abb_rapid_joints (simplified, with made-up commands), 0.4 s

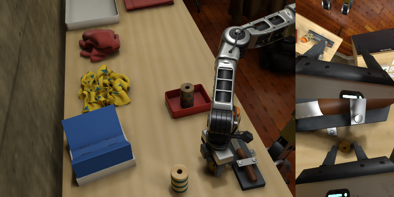R joints 89 8 -102 58 -84 79 -120, 547 -43 17, 0 0 -100, 19 98 0, 50. L joints 152 40 -109 107 -40 100 -116, 306 153 352, 0 0 -100, 0 100 0, 110. Torso joints 355. Base. Camera 917 348 846, -28 -65 -71, -88 46 -7
T_ROB_R: MoveAbsJ [89.0,8.1,-102.4,57.9,-84.3,78.8,-119.7], v10, fine, tool0;
T_ROB_R: g_MoveTo 49.7;
T_ROB_L: MoveAbsJ [151.8,40.1,-108.8,107.3,-39.7,99.5,-116.3], v10, fine, tool0;
T_ROB_L: g_MoveTo 110.0;
Set_torso [355.5];
Set_base [0.0,0.0,0.0];

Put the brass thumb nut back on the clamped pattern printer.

T_ROB_R: MoveAbsJ [88.8,8.0,-102.5,57.7,-84.4,78.6,-119.8], v10, fine, tool0;
T_ROB_R: g_MoveTo 9.7;
Set_base [-0.2,0.0,0.0];
